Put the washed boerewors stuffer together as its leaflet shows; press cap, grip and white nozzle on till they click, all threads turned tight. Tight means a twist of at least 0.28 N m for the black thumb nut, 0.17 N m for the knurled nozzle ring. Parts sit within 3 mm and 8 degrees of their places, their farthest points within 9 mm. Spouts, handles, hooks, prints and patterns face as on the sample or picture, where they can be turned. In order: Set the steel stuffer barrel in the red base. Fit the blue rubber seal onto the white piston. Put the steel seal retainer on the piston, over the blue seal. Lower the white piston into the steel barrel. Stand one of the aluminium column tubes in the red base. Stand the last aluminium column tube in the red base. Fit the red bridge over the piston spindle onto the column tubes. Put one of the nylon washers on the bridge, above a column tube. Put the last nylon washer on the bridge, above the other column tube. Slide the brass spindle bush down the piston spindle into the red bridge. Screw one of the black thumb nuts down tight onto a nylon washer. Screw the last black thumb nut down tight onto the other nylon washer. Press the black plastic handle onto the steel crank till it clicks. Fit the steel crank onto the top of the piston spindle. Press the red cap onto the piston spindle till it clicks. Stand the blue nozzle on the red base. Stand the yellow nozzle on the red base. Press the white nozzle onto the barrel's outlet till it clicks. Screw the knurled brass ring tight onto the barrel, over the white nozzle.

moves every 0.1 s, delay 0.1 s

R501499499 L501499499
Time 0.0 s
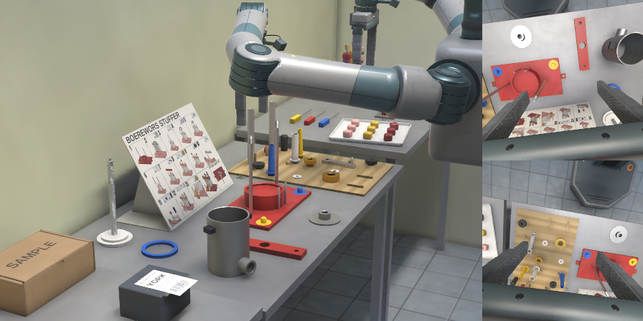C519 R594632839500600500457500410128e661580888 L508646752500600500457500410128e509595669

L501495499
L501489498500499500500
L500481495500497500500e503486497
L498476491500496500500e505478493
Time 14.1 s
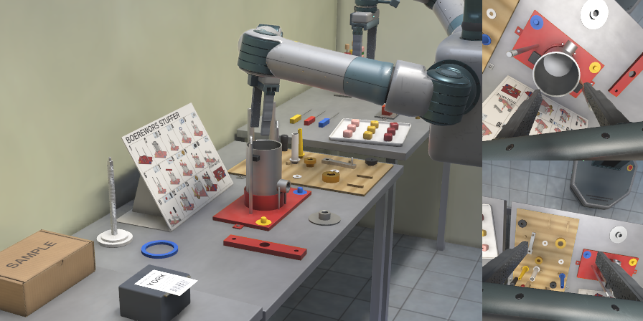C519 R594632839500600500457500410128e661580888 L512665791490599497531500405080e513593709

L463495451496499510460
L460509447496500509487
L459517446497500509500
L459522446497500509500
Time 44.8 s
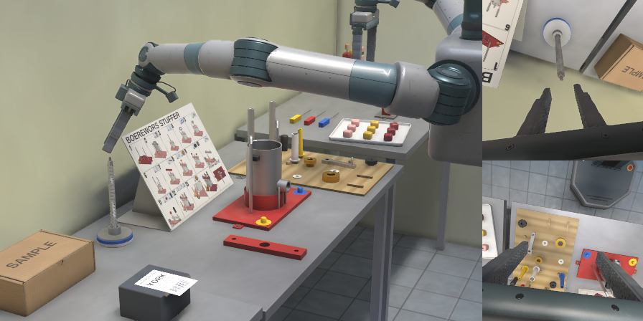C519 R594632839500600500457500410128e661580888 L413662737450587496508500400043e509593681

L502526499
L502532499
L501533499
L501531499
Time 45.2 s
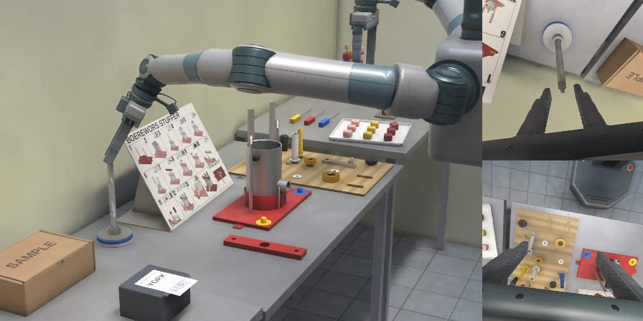C519 R594632839500600500457500410128e661580888 L413670737450587496508500400043e508597681

L501526499
L501519499
L501512499
L501506499
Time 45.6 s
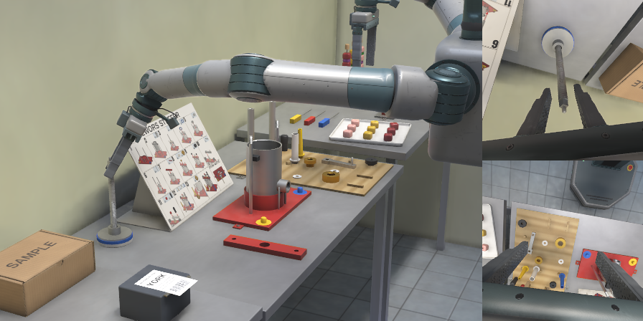C519 R594632839500600500457500410128e661580888 L413679737450587496508500400043e507602682

hold
hold
L502499499500500500460
L502499499500500500460
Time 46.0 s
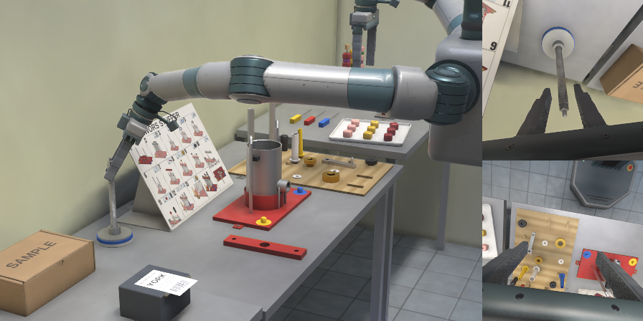C519 R594632839500600500457500410128e661580888 L413680737450587496508500400043e507603682

L501499499500500500460
L501499499
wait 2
L501493499
L501485499
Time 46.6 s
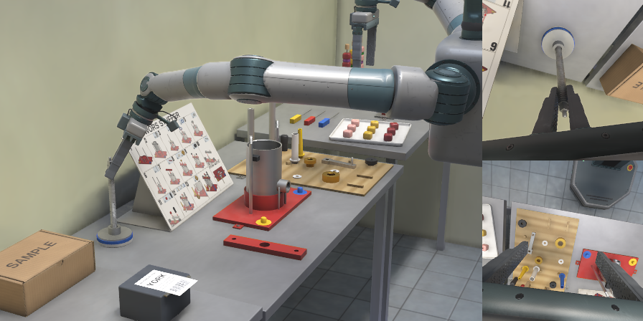C519 R594632839500600500457500410128e661580888 L413680737450587496508500400016e507603682

L501469499500501500500
L502451500500502501500
L504436502501503501500
L508428503501504501500
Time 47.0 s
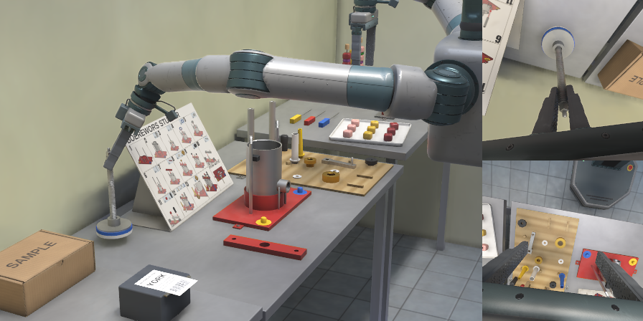C519 R593632839500600500457500410128e661580888 L413672737451587496506499400016e508599681

L511426505501504501500
L515428508500505502500
L522431512500505501500e509464498
L528434515500505501500e510464498
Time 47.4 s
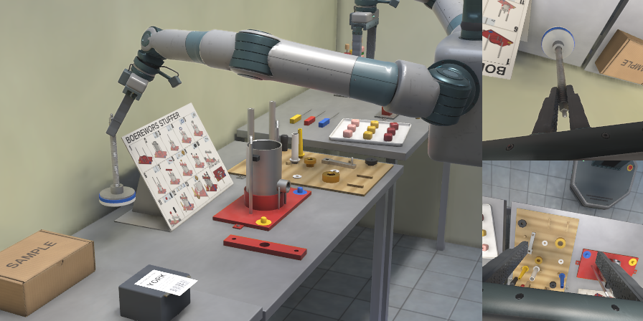C519 R594632839500600500457500410128e662580888 L416649739451587499501499400016e510588679

L534438519501505501500e511465497
L540443522501506501500e511467497
L546450525501506501500e511470497
L551457527501506501500e511471499
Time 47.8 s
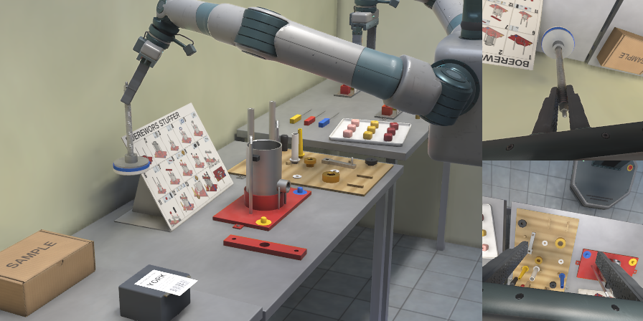C519 R594632839500600500457500410128e661580888 L427630745451587502495500400016e513576677

L554464530500505501500
L557470531500505501500
L559476532500505500500
L561481533500505500500
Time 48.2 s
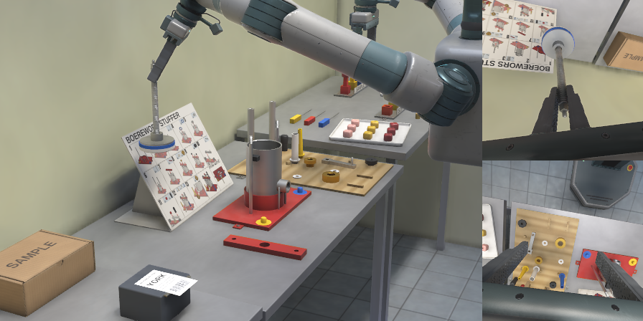C519 R594632839500600500457500410128e661580888 L444619756450587505489500401016e517566676

L561484534501505500500
L562486534500505500500
L562486533500505501500e510483517
L562487533500505500500e511482520
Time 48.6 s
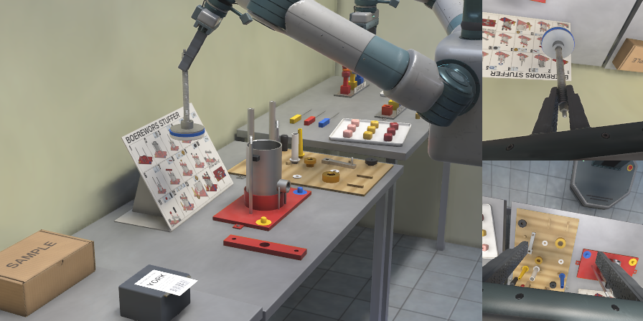C519 R594632839500600500457500410128e661580888 L464614767451587508483500401016e520560679

L562487533500505500500e512482522
L562487533500505500500e513483524
L561487533500505501500e514483527
L561486533501505501500e515483528
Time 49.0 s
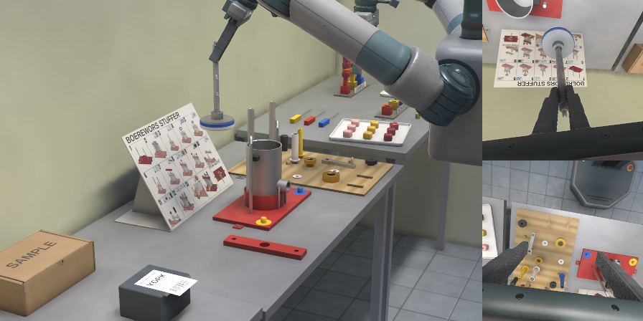C519 R594632839500600500457500410128e661580888 L484611778452587511478499402016e524554685

L561487533501505500500e516484530
L560488532500505500500e517485531
L554493528500505500500e515488529
L546500523500505501500e512493526
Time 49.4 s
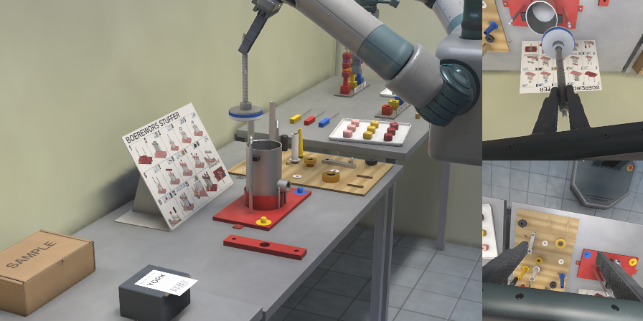C519 R594632839500600500457500410128e661580888 L504608790453587513472500404016e530548694

L534513516e505500519
L522525510500503501500e499508515
L512537504500503500500e493514512
L506542501e490517510
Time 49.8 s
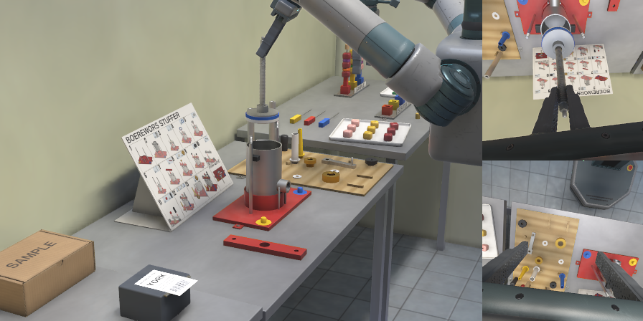C519 R594632839500600500457500410128e661580888 L515613796452586516468500405016e532547701

L503537499e490516508
L502527498e493513507
L502514497
L502504498
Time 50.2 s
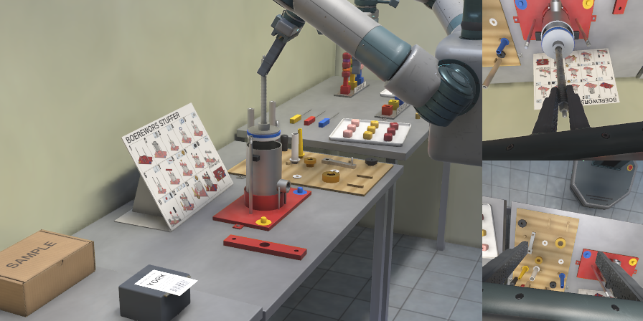C519 R594632839500600500457500410128e661580888 L515626797453587516467500406016e529552703

hold
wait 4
L501496497
hold
hold
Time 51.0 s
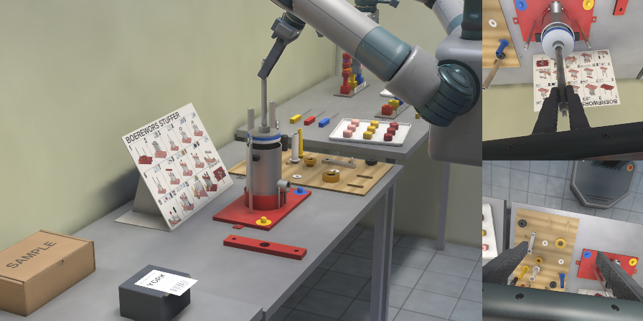C519 R594632839500600500457500410128e661580888 L515627797453587516467500406016e529553703

hold
L501498498
L502500498
L502502498
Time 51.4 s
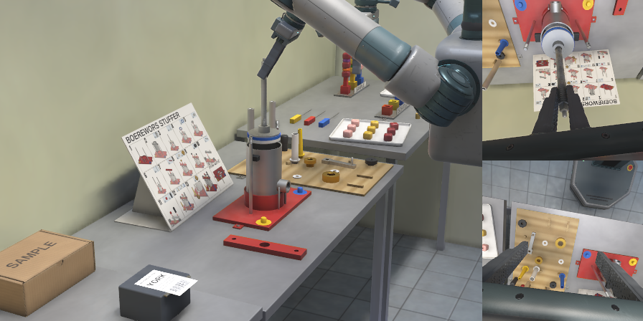C519 R594632839500600500457500410128e661580888 L515627796453587516467500406016e529553703

L502503498
L501503498
L501503498
L501503498
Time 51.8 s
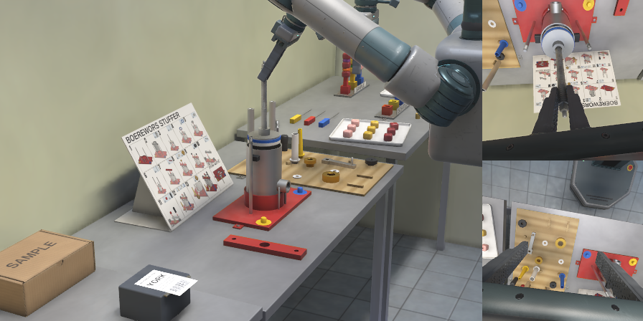C519 R594632839500600500457500410128e661580888 L515629796453587516467500406016e528553703

L502503498
L502503498
L501503498
L501503498
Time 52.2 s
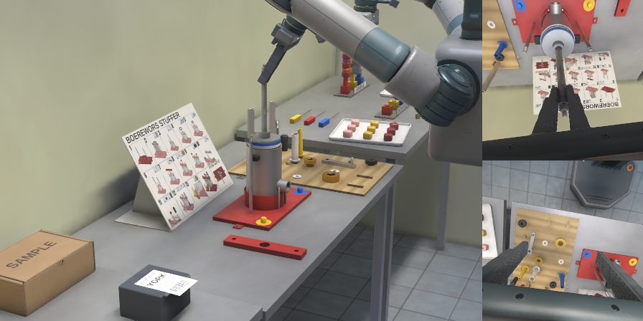C519 R594632839500600500457500410128e661580888 L515631796453587516467500406016e528554704

L501502498
L502501499
L502500499
hold
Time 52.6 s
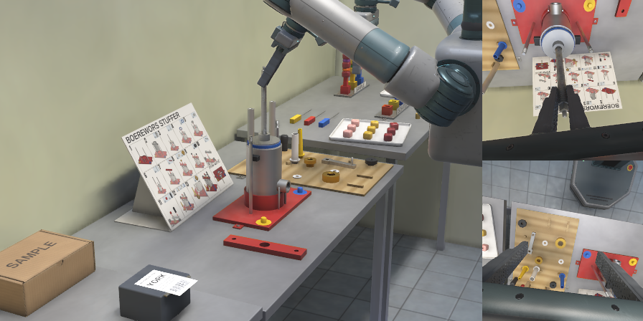C519 R594632839500600500457500410128e661580888 L515633796453587516467500406016e527555704

hold
hold
L501503498500496501500
L501511497500491501500
L501521497500485501500
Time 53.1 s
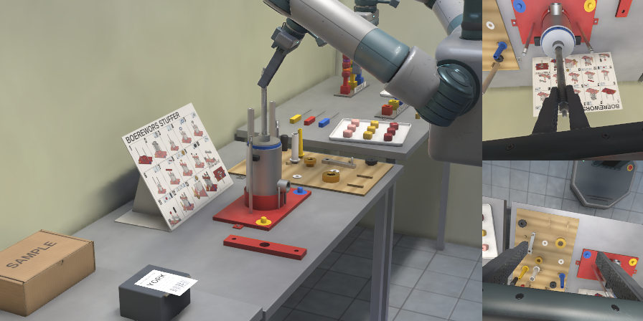C519 R594632839500600500457500410128e661580888 L515634796453587516468500405016e527556705

L500529497500480500500
L500537497500477500500
L499537498500476500500e503519536
L501535497500475500500e505518535
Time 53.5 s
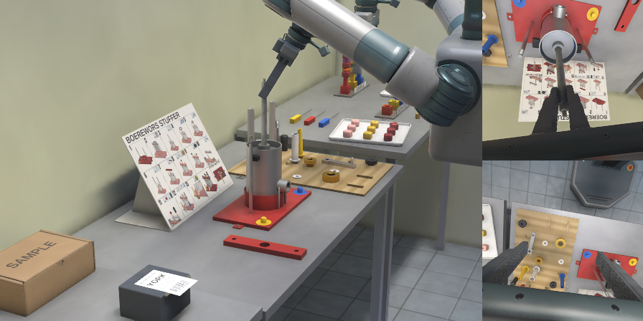C519 R594632839500600500457500410128e661580888 L515643796450587506487500401016e528559713

L502534497500475501500
L503534496500475501500
L503533497500477501500
L502528497500481501500
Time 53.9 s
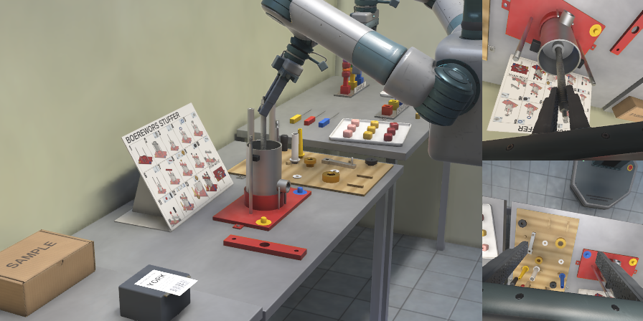C519 R594632839500600500457500410128e661580888 L515656796451587491516499401016e529566724

L502520498500487500500
L502512498501493500500
L502506498
hold
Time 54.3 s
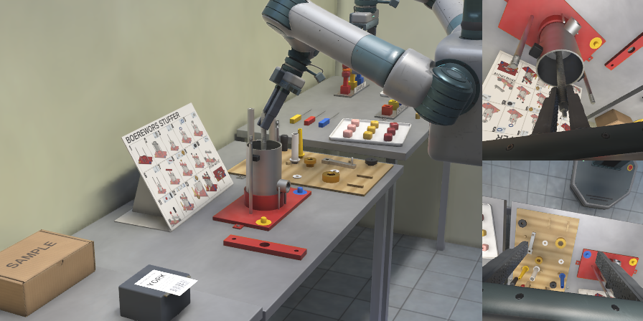C519 R594632839500600500457500410128e661580888 L515665795453587483534499406016e530572730

hold
hold
hold
L501499499500500500516
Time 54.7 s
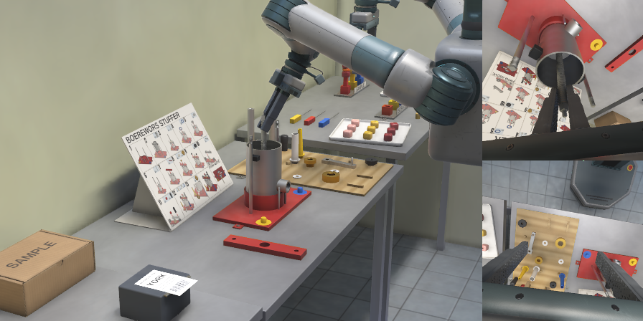C519 R594632839500600500457500410128e661580888 L515666795453587483534500406016e530573731

hold
hold
hold
hold
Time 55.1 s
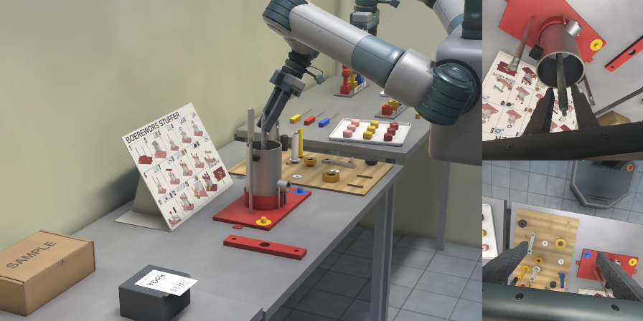C519 R594632839500600500457500410128e661580888 L516666795453587483534500406032e530573731

hold
hold
R501492498501501500500 L501493498
R500485499501503501460 L501484498500500499500
R495477501501506501460 L501468498501499498500
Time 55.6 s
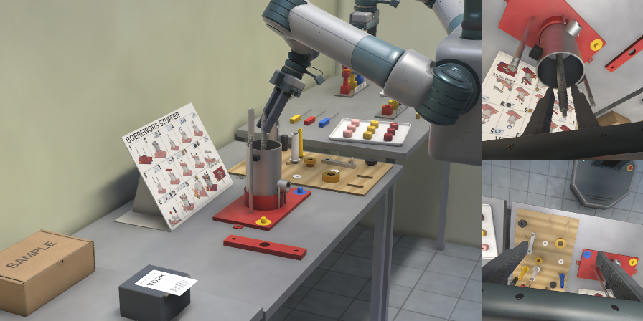C519 R594631839500600500457500410128e661580887 L516666795453587483534500406032e530573731

R490474505502508501460 L501455498501499496500
R480481510502510501460 L501447495502500496500
R470491517503512502469e483492496 L501448489502500495500e501474477
R458504523503514502500e477497496 L499456477502500494500e496476468
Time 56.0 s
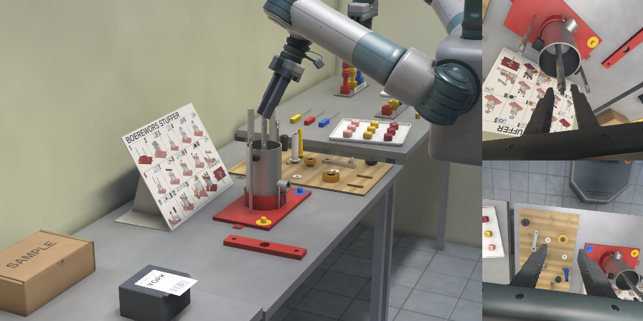C519 R591624841499600502449501414048e659576886 L516654795456588484535500406032e530567726

R449513529504516503500e471500496 L498468465502500494500
R444519532504517503500e466503496 L497480451502500493500
R441521533505517503500e464504495 L495488439503500493500
R441521533505517503500 L495493432503500492500
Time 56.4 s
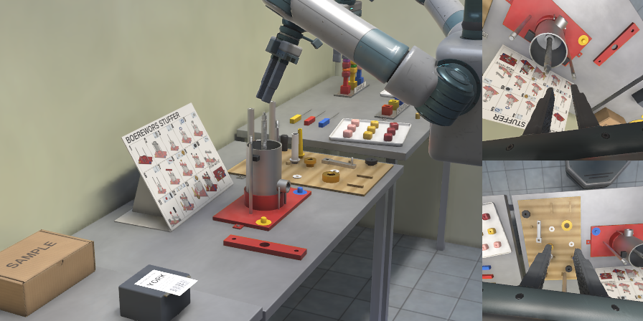C519 R575627850498600505435502424042e651575885 L515642786462591486534500406032e528559713

R442521533505517503500 L495495429503500492500
R442521533505517504500 L495495428502500492500
R442522534505517504500e457507489 L495496428502499492500e490507423
R442522535505517504500e455507487 L495496428502499492500e495509422
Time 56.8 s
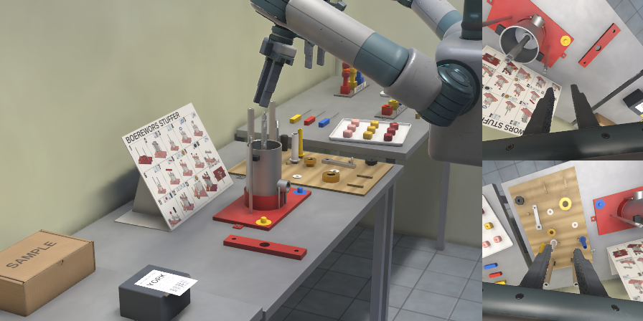C519 R556634861497599510422504438042e638577883 L513640763470595490534501406032e522559687

R441521535505517504500e452508484 L495496428502499492500e499512421
R441521534505517504500e449511481 L495496428502500492500e502516421
R441521534505517504500e447513478 L495496428502500492500e506519422
R442522533505517504500 L495496428502500492500e511521424
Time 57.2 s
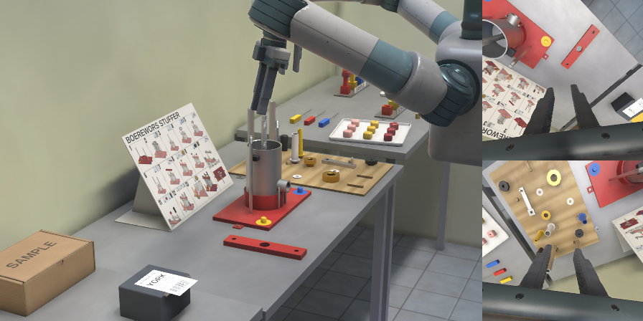C519 R536642873496599515411504455042e623580878 L511639740479597493535500406032e521562660

R444525533505517503500 L495495429502500492500e515523426
R449531530505517503500 L496495429502500492500e519526429
R457538526505517504500 L496496430502500492500e521528433
R469545519505515504500 L496499436502500493500e521529442
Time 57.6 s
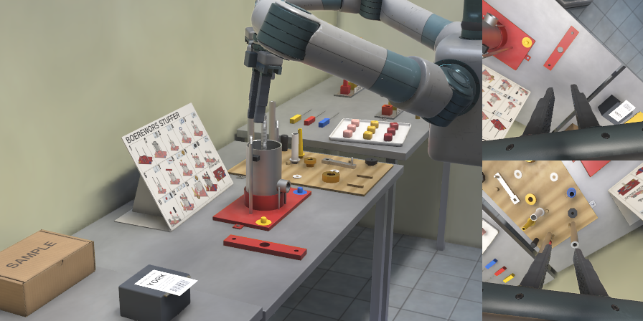C519 R517650883498598520404503473042e605585869 L509638716488599496534500406032e526569634

R481548513505513503500 L497504444502500493500e519528452
R491542508504510503500 L499515458502500494500e514526465
R496531504502507502500 L500523471501500495500
R500518502 L501526484500500496500
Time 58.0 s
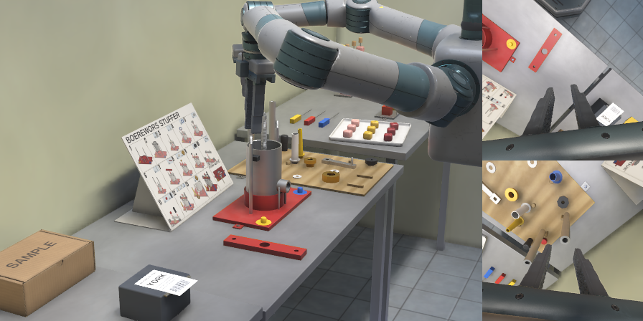C519 R509665888499597525401501489042e595594864 L507639697496600499534501406032e533579616

R501508501 L502523493500500497500
L502514498
L502507500
hold
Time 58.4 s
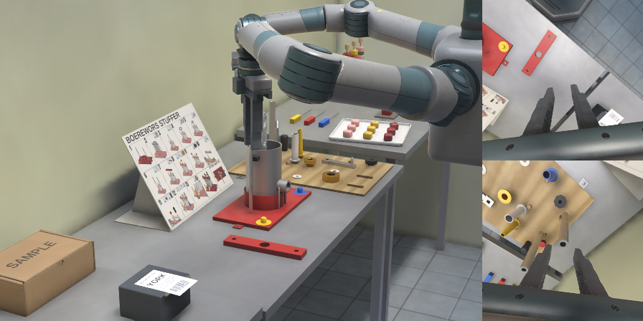C519 R508670889498597526400500492042e595596864 L507647693500600500534500406032e534584612

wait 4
R502499500 L501499501
R503498500 L501499502
hold
hold
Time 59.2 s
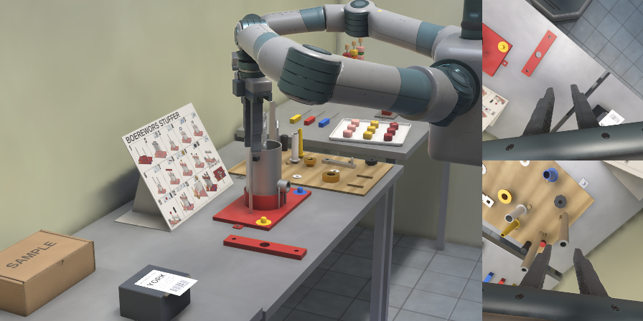C519 R509670889498597526400500492042e595596864 L507648693500600500534500406032e534584612

hold
hold
R502503500
R501509500
R501517501
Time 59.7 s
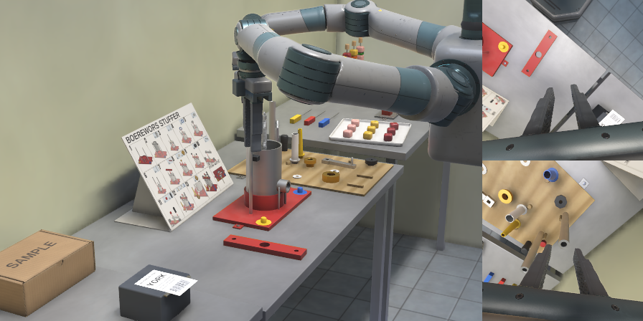C519 R509670889498597526400500492042e595596865 L507648693500600500534500406032e533584612

R501524501
R501524501
R501522500
R501516500
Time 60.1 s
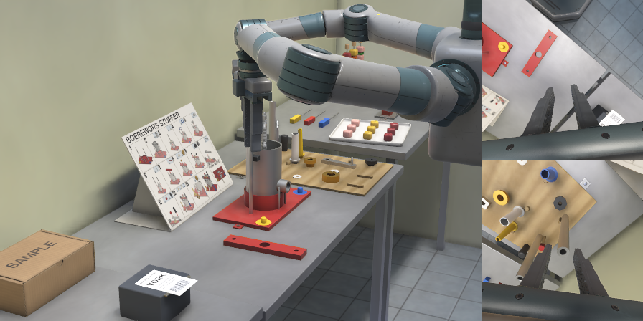C519 R509677889498597526400501492042e595600865 L507648693500600500534500406032e533584612

R501511500
R501506500500500501500
hold
hold
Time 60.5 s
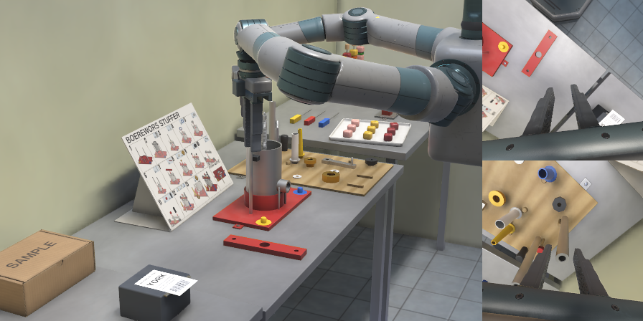C519 R508681889498597526400500492042e594602865 L507648693500600500534500406032e533584612

R502499500500500500460
R502499499500500500460
R502499499500500500464
hold
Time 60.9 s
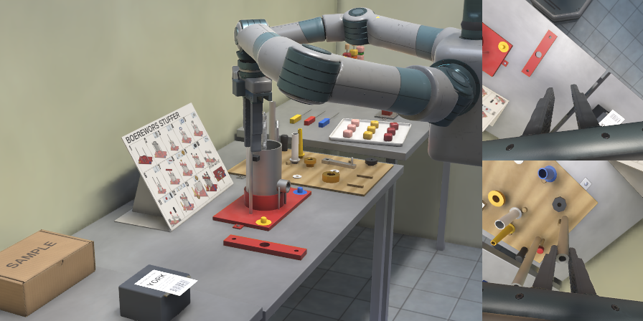C519 R509681889498597526400500492021e594602865 L507648693500600500534500406032e533584612

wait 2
R501493500
R501485500
R501470498
R502456495
